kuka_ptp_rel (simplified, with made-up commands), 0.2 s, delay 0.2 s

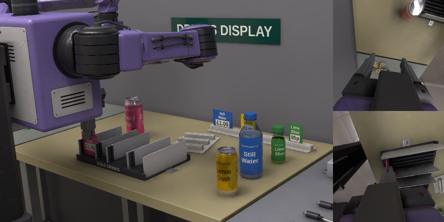R joints 87 9 79 128 -68 -100 58, 221 38 79, 0 0 -100, 100 5 0, 2. L joints 119 55 71 105 -37 -111 -3, 490 246 243, 1 0 -100, -100 -7 -1, 73. Torso joints 787. Base. Camera -572 -1102 494, 67 70 -25, 71 -70 -6

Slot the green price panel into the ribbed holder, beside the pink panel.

R: PTP_REL {A1 0.04, A2 0.05, A3 0.00, A4 0.10, A5 0.02, A6 0.01, A7 0.04}
R: GRIP(23.8)
